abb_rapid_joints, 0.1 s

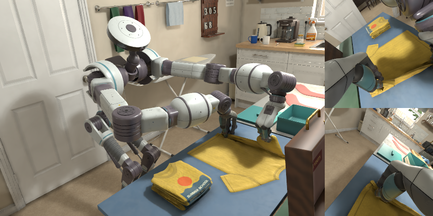R joints -60 147 91 99 95 -54 -17, 726 55 821, -1 -3 -100, 18 98 -3, 0, tips 20 45 153, 27 64 155, 5 60 154. L joints 123 6 -72 40 95 -90 -66, 936 -25 899, 5 26 -96, 16 95 27, 0, tips 20 -47 154, 31 -62 155, 6 -61 153. Torso joints 292. Base. Camera 1148 -1053 1485, -55 73 -39, 81 58 -7
T_ROB_R: MoveAbsJ [-59.9,146.6,90.9,99.2,94.8,-54.3,-16.7], vmax, fine, tool0;
T_ROB_R: g_MoveTo 0.0;
T_ROB_R: Set_thumb [20.0,45.1,153.0];
T_ROB_R: Set_index [26.8,64.4,154.5];
T_ROB_R: Set_middle [4.9,60.5,154.5];
T_ROB_L: MoveAbsJ [122.7,5.9,-72.4,39.6,94.6,-89.9,-66.3], vmax, fine, tool0;
T_ROB_L: g_MoveTo 0.0;
T_ROB_L: Set_thumb [20.2,-46.9,153.7];
T_ROB_L: Set_index [31.4,-62.2,154.8];
T_ROB_L: Set_middle [5.9,-60.9,153.4];
Set_torso [292.3];
Set_base [0.0,0.0,0.0];

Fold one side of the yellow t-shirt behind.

T_ROB_R: MoveAbsJ [-60.0,145.2,90.6,100.0,96.6,-51.5,-18.5], vmax, fine, tool0;
T_ROB_R: Set_thumb [24.9,75.3,140.5];
T_ROB_R: Set_index [28.8,45.0,145.7];
T_ROB_R: Set_middle [6.7,50.1,149.0];
T_ROB_L: MoveAbsJ [123.2,5.5,-72.7,39.8,94.3,-90.3,-66.1], vmax, fine, tool0;
T_ROB_L: Set_thumb [25.1,-79.1,140.6];
T_ROB_L: Set_index [28.0,-40.5,145.2];
T_ROB_L: Set_middle [6.6,-53.4,149.4];
Set_torso [291.1];
